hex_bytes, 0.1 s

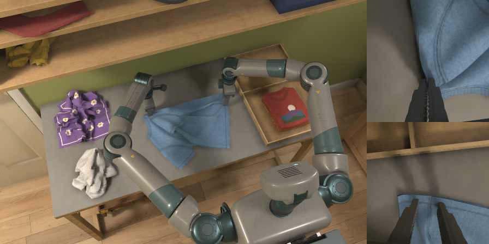R 200 1360 891, 0 100 0, 6 0 -100, 35. L -178 1373 824, 0 100 -1, 31 -1 -95, 4. Base. Camera 2191, -1 87 49, 100 1 0

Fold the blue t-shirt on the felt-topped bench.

7FE80D82A800800800B91800800800800800800FC1800800800
